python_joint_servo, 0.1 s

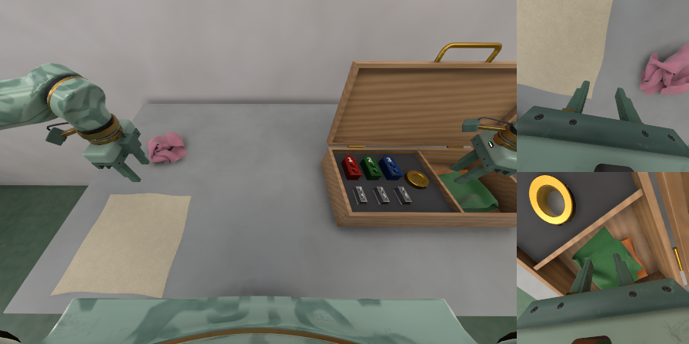R joints 108 81 -108 83 122 -96 -39, 441 -569 93, 0 1 -100, 94 -35 0, 37. L joints 115 66 -111 117 -117 97 -71, 433 319 122, 0 0 -100, 100 -1 0, 48. Torso joints 286. Base. Head 0 54. Camera 160 0 491, 58 0 -81, 0 -100 0
right.servo_j([1.886, 1.417, -1.888, 1.442, 2.130, -1.679, -0.687])
right.gripper.move(0.037)
left.servo_j([2.006, 1.157, -1.944, 2.047, -2.047, 1.694, -1.233])
left.gripper.move(0.048)
torso.move(0.286)
base.move(0.000, 0.000, 0.000)
head.move(0.001, 0.949)

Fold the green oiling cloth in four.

right.servo_j([2.004, 1.406, -2.033, 1.473, 2.133, -1.643, -0.809])
left.servo_j([2.011, 1.159, -1.943, 2.049, -2.046, 1.698, -1.235])
torso.move(0.285)
head.move(0.000, 0.950)
